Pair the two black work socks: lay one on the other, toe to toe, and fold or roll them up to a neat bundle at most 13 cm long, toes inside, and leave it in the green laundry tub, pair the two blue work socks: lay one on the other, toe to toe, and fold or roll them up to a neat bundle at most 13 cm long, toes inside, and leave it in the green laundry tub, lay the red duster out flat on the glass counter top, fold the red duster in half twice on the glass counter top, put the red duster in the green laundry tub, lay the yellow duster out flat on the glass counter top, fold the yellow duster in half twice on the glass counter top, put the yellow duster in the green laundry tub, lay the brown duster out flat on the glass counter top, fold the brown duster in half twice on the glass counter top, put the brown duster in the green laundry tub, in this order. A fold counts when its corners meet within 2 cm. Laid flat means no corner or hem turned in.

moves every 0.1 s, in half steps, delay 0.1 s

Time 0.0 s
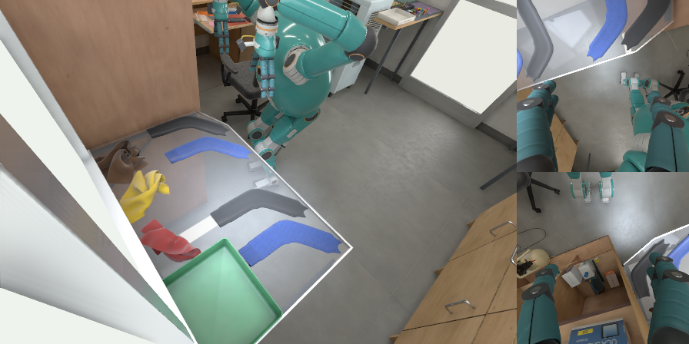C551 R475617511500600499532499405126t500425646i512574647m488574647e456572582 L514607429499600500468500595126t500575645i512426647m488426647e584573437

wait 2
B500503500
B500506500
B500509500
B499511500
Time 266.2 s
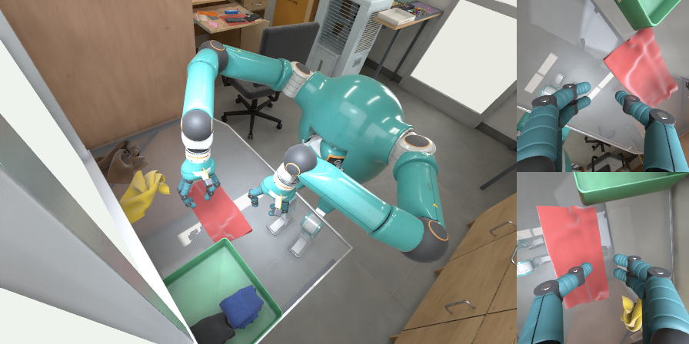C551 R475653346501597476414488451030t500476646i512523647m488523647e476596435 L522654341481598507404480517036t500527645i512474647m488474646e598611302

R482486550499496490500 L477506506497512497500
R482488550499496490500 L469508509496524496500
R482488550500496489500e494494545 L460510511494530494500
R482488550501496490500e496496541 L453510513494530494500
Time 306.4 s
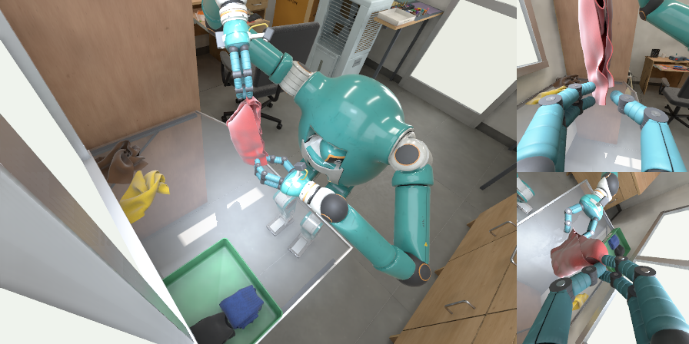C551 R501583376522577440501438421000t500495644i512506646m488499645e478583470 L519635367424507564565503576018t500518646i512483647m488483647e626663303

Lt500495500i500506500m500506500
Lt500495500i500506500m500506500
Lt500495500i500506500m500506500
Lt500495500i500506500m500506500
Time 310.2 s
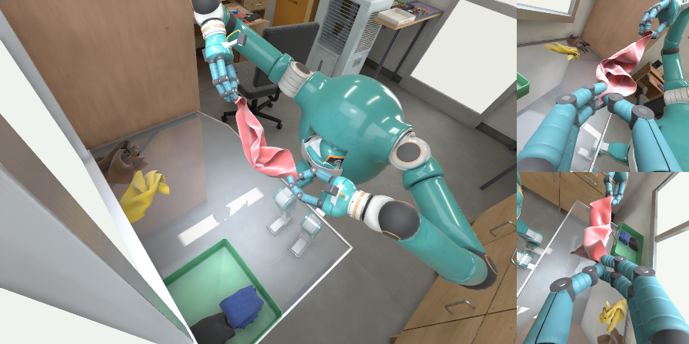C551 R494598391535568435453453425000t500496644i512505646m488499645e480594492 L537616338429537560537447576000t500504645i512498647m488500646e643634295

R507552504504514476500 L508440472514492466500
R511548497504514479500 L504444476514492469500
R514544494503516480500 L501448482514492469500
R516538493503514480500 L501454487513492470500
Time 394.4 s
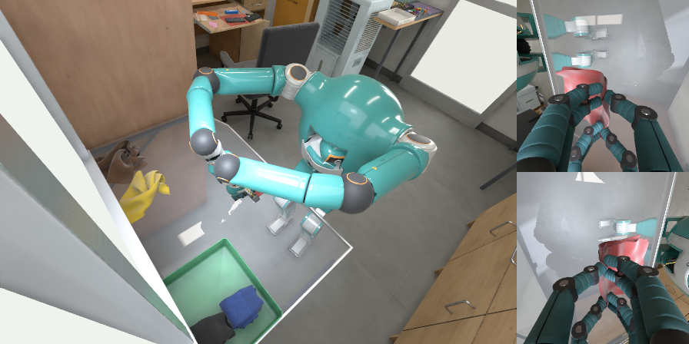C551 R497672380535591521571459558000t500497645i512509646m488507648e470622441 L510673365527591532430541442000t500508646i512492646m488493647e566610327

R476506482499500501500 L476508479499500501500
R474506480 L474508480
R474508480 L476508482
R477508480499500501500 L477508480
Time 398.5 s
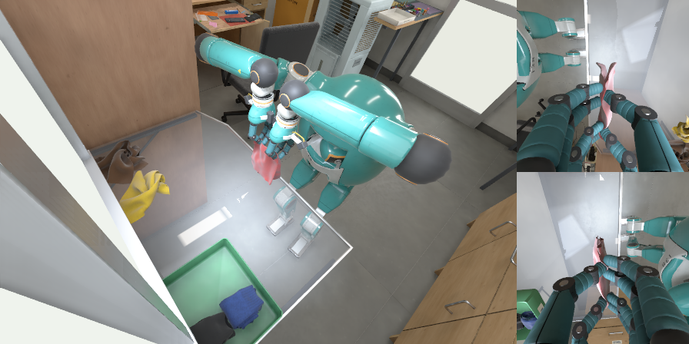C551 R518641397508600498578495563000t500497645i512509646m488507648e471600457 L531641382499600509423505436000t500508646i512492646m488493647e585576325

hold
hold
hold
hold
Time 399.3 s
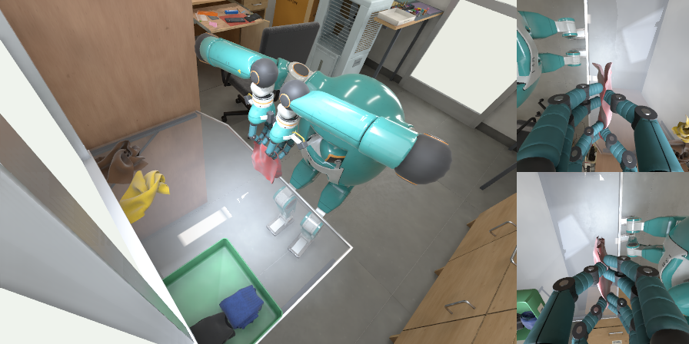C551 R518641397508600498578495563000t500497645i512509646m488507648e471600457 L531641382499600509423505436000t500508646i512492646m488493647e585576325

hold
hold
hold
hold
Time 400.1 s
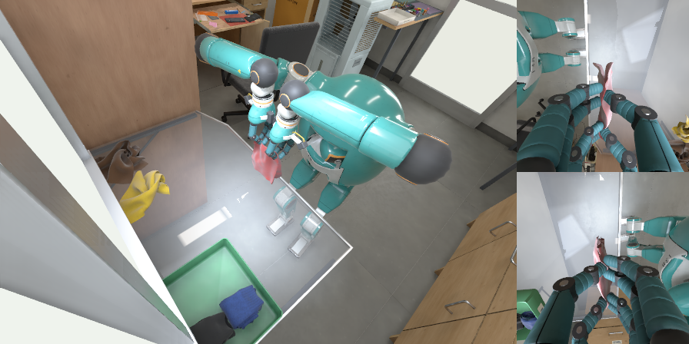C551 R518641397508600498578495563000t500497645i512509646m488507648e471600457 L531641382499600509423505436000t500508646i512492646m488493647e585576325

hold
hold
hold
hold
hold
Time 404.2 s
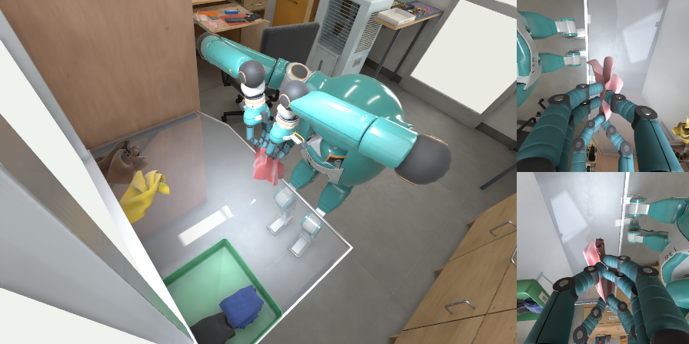C551 R518646397521596481577495564000t500497645i512509646m488507648e471605471 L531641382500600509423505436000t500508646i512492646m488493647e585576325

hold
hold
hold
hold
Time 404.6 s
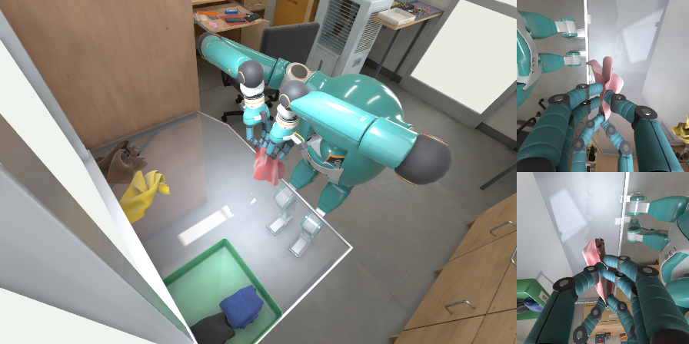C551 R518646397522596481577495564000t500497645i512509646m488507648e471606472 L531641382500600509423505436000t500508646i512492646m488493647e585576325

hold
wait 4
Rt500518489i500486494m500483491
Rt500502496i500497498m500496496
Rt500487500i500507500m500509499
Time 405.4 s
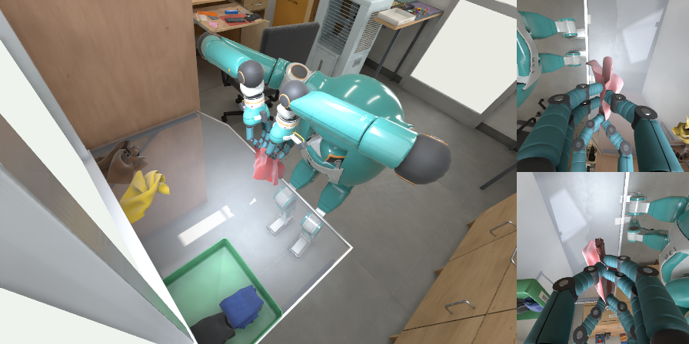C551 R518646397522596481577495564000t500497645i512509646m488507648e471606472 L531641382500600509423505436000t500508646i512492646m488493647e585576325

Rt500483500i500510500m500512499
Rt500483501i500511501m500513500
Rt500492501i500506501m500507501
Rt500498500m500502500
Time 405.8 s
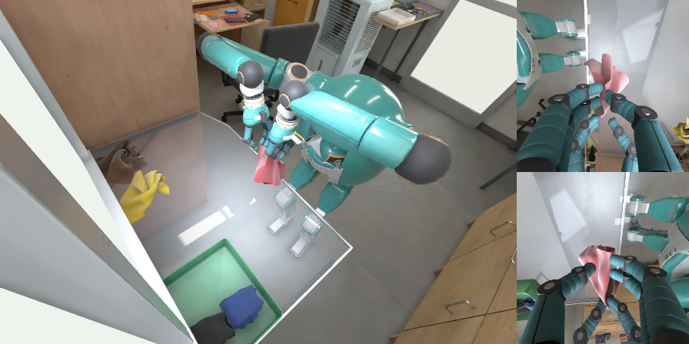C551 R518646397522596481577495564022t500479645i512518646m488519646e471606472 L531641382500600509423505436000t500508646i512492646m488493647e585576325

Rt500501500
Rm500499500
Ri500499500
hold
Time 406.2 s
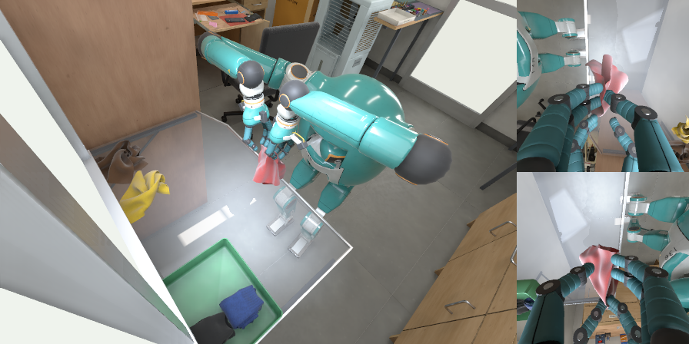C551 R518646397522596481577495564023t500479645i512520647m488519646e471606472 L531641382500600509423505436000t500508646i512492646m488493647e585576325

hold
hold
hold
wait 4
R500494492497500497500t500494500i500506500m500506500e503492500 L501492490
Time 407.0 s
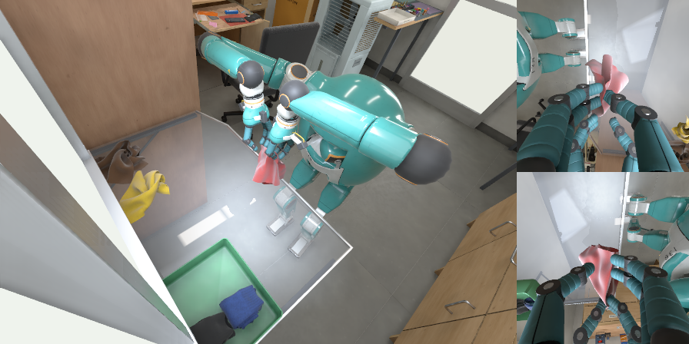C551 R518646397522596481577495564022t500480645i512519647m488519647e471606472 L531641382500600509423505436000t500508646i512492646m488493647e585576325

R499488482493500496500t500491500i500509500m500509500 L503486477
R499484473491500494500 L504480465501500501500
R498480467490500493500 L506476460500500503500
R498478465489500492500i500502500 L506474455
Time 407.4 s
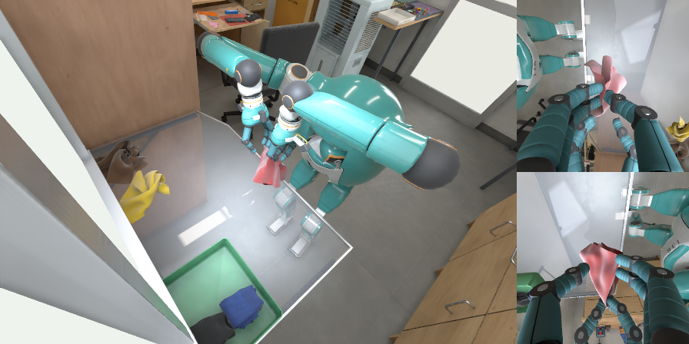C551 R518643392525594477576495564038t500471645i512527647m488527647e471605471 L532638376499600509423505436000t500508646i512492646m488493647e588576323

R498476462486502492500 L506470452499500501500
R500474458484502490500 L507468448499500501500
R497472455484500490500 L508466443500500503500
R498472453484500490500 L508464443e540494483
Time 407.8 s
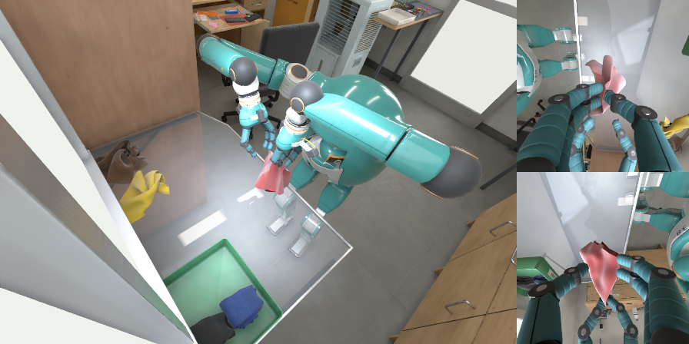C551 R518637382532588466576497564040t500471645i512528647m488528647e470606467 L533630364497600509423503436000t500508646i512492646m488493647e597576317

R498472453484500490500 L507464442499500501500
R497472455484502490500 L507466442499500501500
R497472455484502490500 L507466442500500503500
R498474456484500490500 L507468445
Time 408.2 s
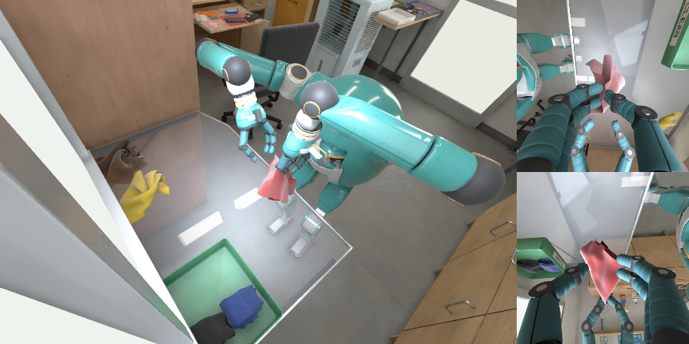C551 R518631373538582457577498564040t500471645i512528647m488528647e469608464 L535624353496600509423502436000t500508646i512492646m488493647e603575315

R498474459484500490500e500502486 L507468448499498501500
R500478463486502492500 L506472455499498501500
R500480466489502492500 L506476460499500501500
R500484472490500493500 L504480465499500501500
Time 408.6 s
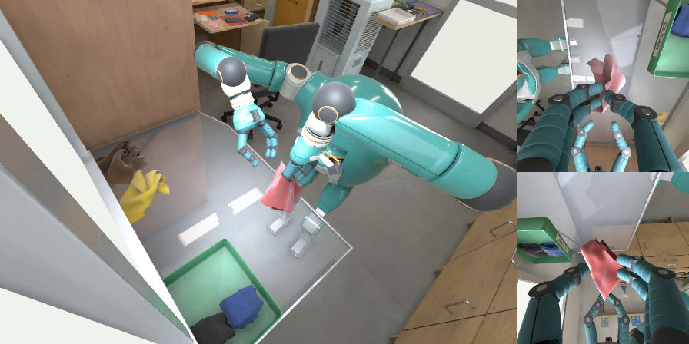C551 R518626365543575449577500564040t500471645i512528647m488528647e469609460 L536617342494599509423501436000t500508646i512492646m488493647e608575312

R499486479493500496500 L503484472
R500492489 L503490486499500501500
L501496496
R500500500
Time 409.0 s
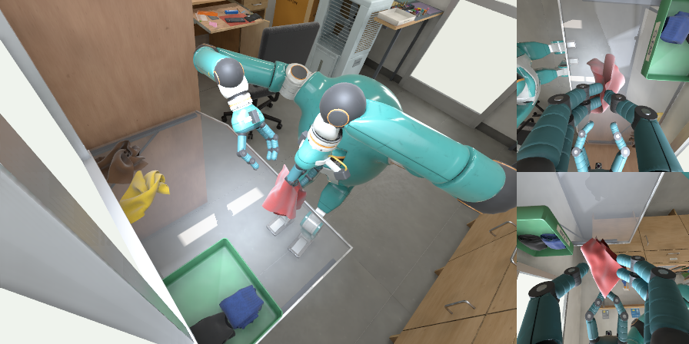C551 R518623361545571446577500564040t500471645i512528647m488528647e469610457 L537614338493599508423500436000t500508646i512492646m488493647e610575312

hold
hold
hold
hold
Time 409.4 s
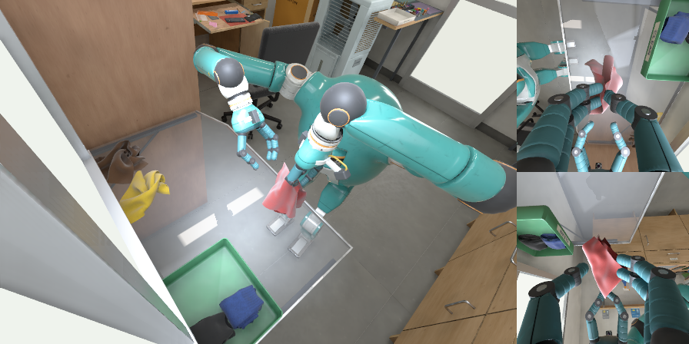C551 R517623361545571446577500564040t500471645i512528647m488528647e469610457 L537614338493599508423500436000t500508646i512492646m488493647e610575312

hold
hold
hold
hold
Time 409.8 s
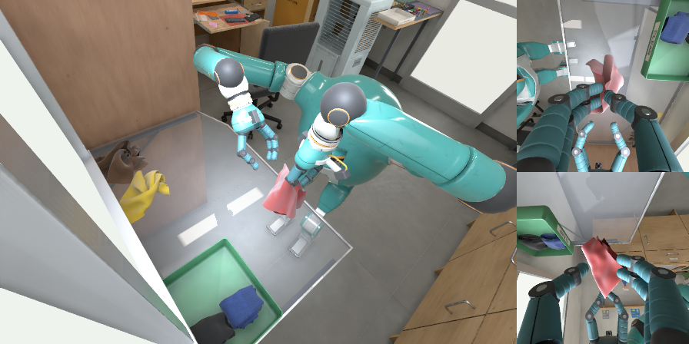C551 R517623361545571446577500564040t500471645i512528647m488528647e469610457 L537614338493599508423500436000t500508646i512492646m488493647e610575312

hold
hold
hold
hold
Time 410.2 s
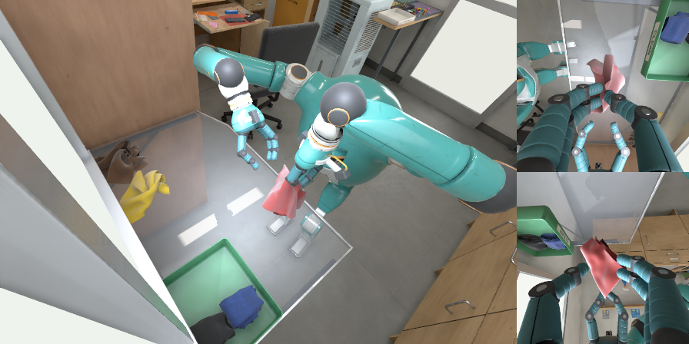C551 R517623361545571446577500564040t500471645i512528647m488528647e469610457 L537614338493599508423500436000t500508646i512492646m488493647e610575312

hold
hold
hold
hold
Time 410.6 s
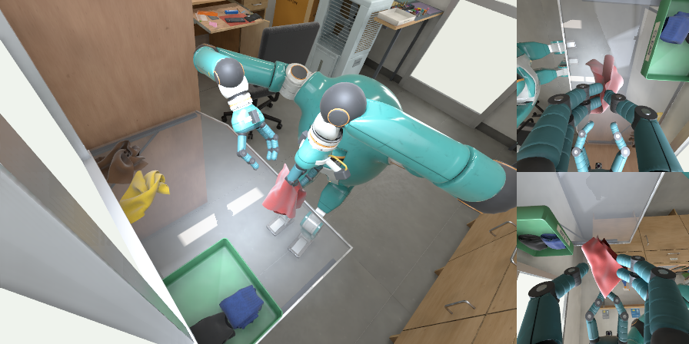C551 R517623361545571446577500564040t500471645i512528647m488528647e469610457 L537614338493599508423500436000t500508646i512492646m488493647e610575312

hold
hold
hold
hold
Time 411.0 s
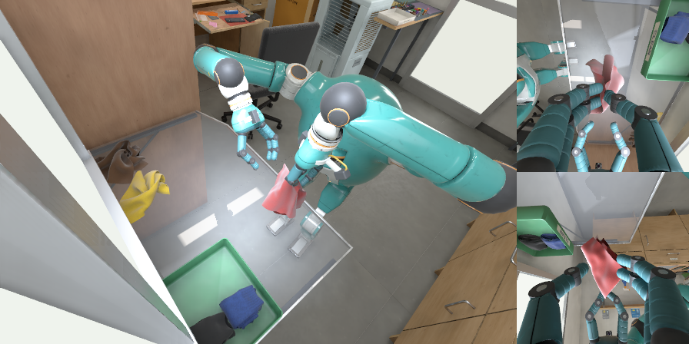C551 R517623361545571446577500564040t500471645i512528647m488528647e469610457 L537614338493599508423500436000t500508646i512492646m488493647e610575312

hold
hold
hold
hold
R506490503500510503500
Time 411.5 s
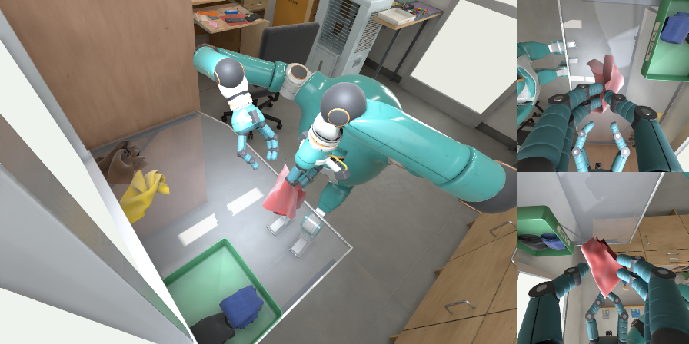C551 R517623361545571446577500564040t500471645i512528647m488528647e469610457 L537614338493599508423500436000t500508646i512492646m488493647e610575312

R513482504503520506500
R517476506506526508500
R518478504507526507500
R517478503506524506500
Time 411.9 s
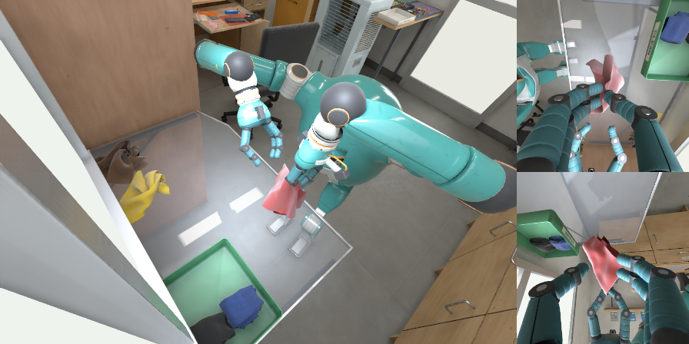C551 R520620362533574442585502552040t500471645i512528647m488528647e470603457 L537614338493599508423500436000t500508646i512492646m488493647e610575312

R516480504506524508500
R517482503506526508500
R518484501506526508500
R523488497506524508500e517458472
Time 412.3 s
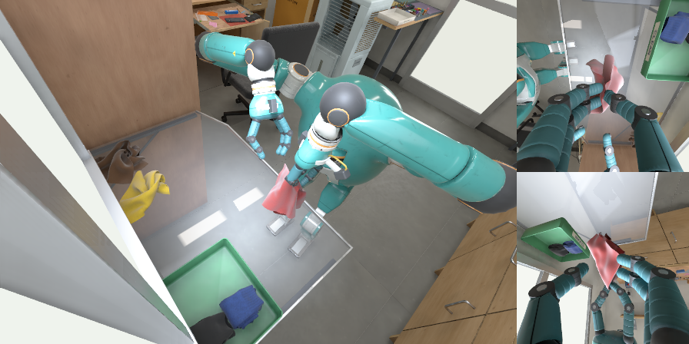C551 R523616362518578440594505535040t500471645i512528647m488528647e473595453 L537614338493599508423500436000t500508646i512492646m488493647e610575312

R525494494507524507500
R528500491507526507500
R528502491504526507500
R530504490504524507500
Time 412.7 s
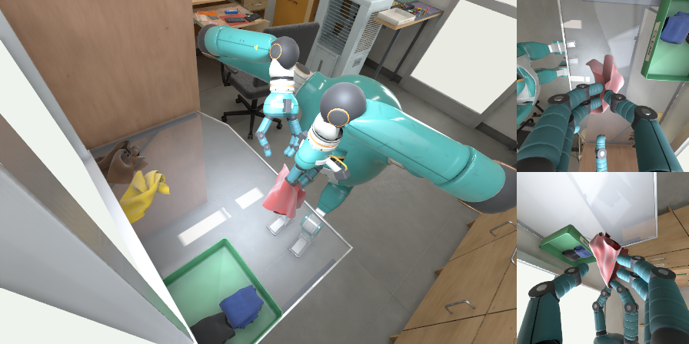C551 R528615361505581442598508520040t500471645i512528647m488528647e476589446 L537614338493599508423500436000t500508646i512492646m488493647e610575312

R530504490506524508500
R528504489506526508500
R527504490504524507500
R517502494504514504500
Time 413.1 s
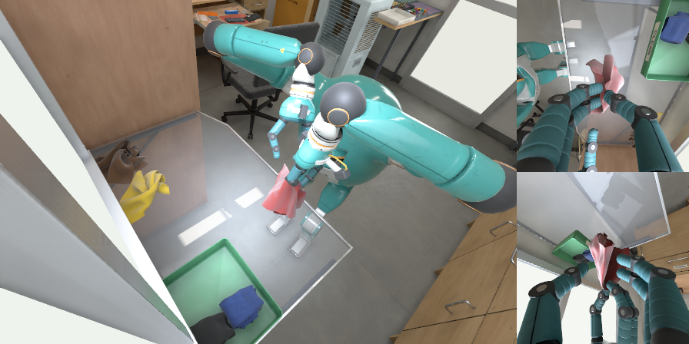C551 R533615359489583445599514502040t500471645i512528647m488528647e482582436 L537614338493599508423500436000t500508646i512492646m488493647e610575312

hold
hold
hold
hold
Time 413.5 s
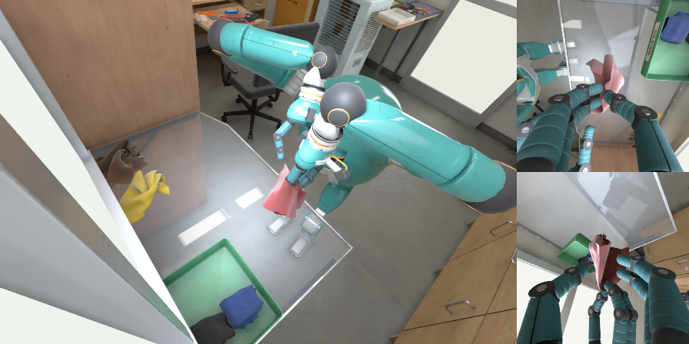C551 R535616358484584448599516496040t500471645i512528647m488528647e485579432 L537614338493599508423500436000t500508646i512492646m488493647e610575312

hold
hold
hold
hold
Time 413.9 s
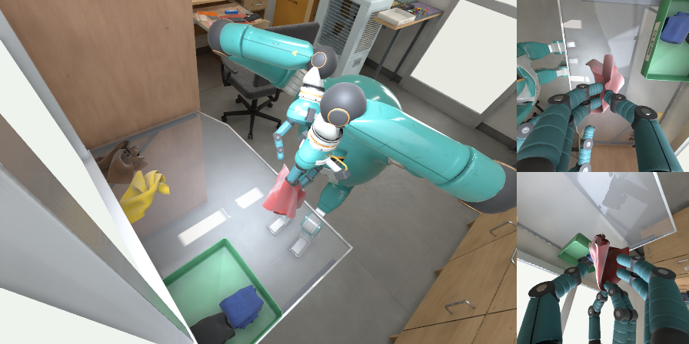C551 R536616358484584448599516496040t500471645i512528647m488528647e485579432 L537614338493599508423500436000t500508646i512492646m488493647e610575312

hold
hold
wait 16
R496506496500496492500t500502500i500497500m500497500
R491512492500490480500t500503499
